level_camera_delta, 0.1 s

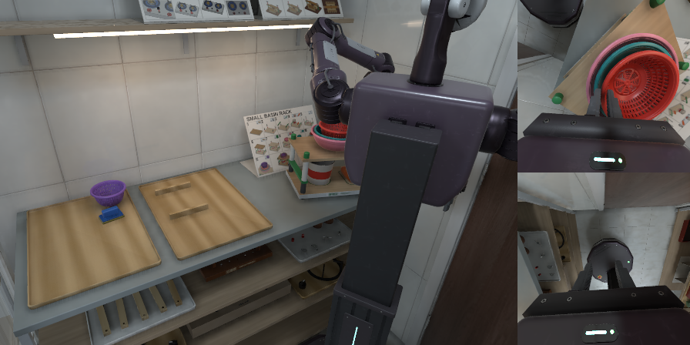R 649 660 1013, 1 100 0, 55 0 -83, 42. L 419 521 1365, -15 98 12, -79 -19 58, 11. Base. Camera 823, 1 48 88, 100 -2 0

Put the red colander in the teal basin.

R500500500 L500500502500500500489 B500500500
